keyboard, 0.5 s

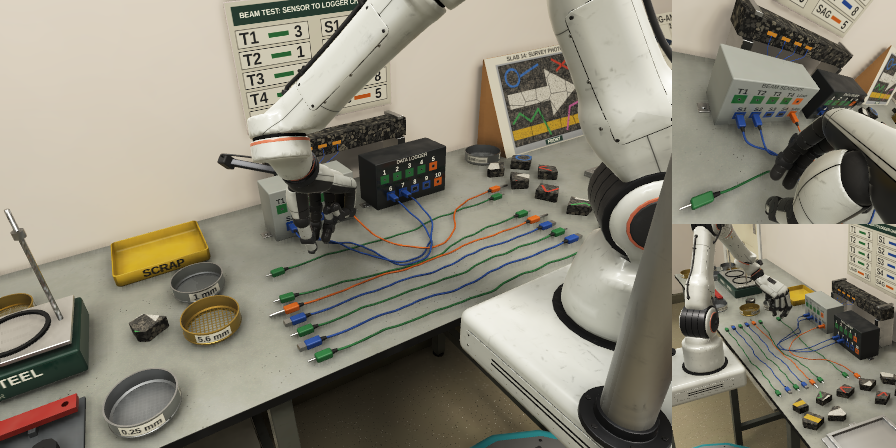R -80 461 774, -4 100 2, 37 0 93, 19, tips 21 46 177, 33 87 178, 9 86 178, -14 57 94, -30 55 85. Base. Camera 539, -4 49 87, 100 9 0

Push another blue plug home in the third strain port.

> d10 f2 s56 q20
